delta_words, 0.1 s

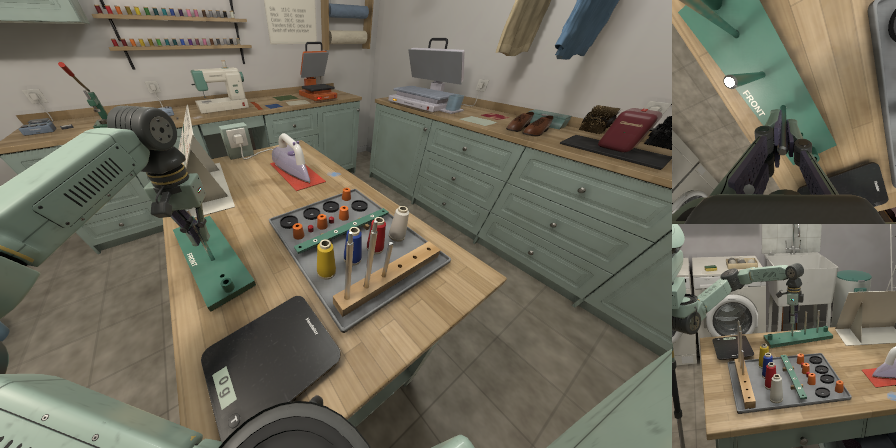R -327 366 397, 0 100 0, 99 0 15, 6. Base. Head -24 40. Camera 1358, 0 64 77, 100 0 0

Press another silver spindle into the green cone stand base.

R up 2 open 18 B500500500 E501500
